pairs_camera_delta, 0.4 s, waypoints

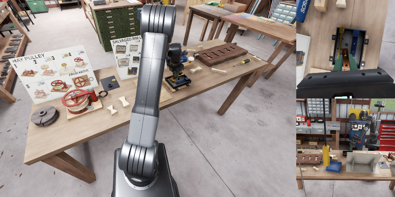R 202 -176 923, 21 47 86, 64 60 -48, 19. Base. Camera 663, 0 -67 -74

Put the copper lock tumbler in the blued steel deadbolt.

position x=+49 y=+19 z=+16 rotation rx=-1.0 ry=+10.8 rz=+7.8 grip=-18 | base forward=+0 left=+0 turn_left=+0.0
